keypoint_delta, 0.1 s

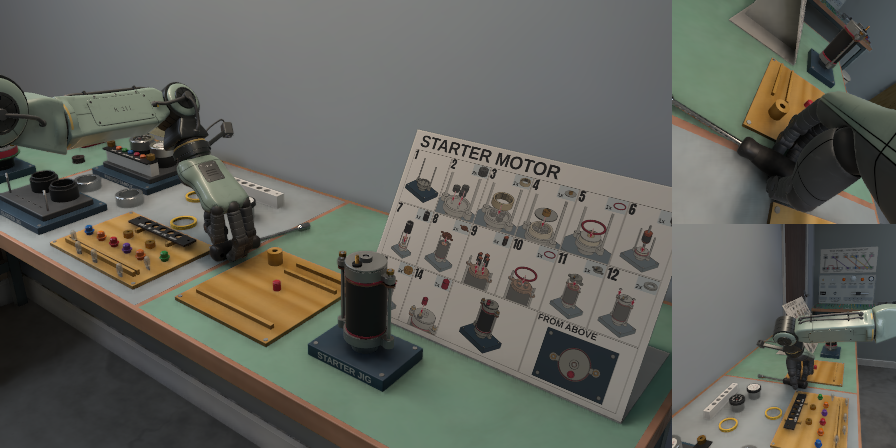R -192 559 1104, 0 100 0, 64 0 -77, 24, tips 19 34 148, 31 77 150, 8 78 150, -14 49 76. Base. Camera 580, 0 42 91, 100 1 0

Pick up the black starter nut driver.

R500500500510499489490499512t500505499i499496499m500498499r500500497 B500500500
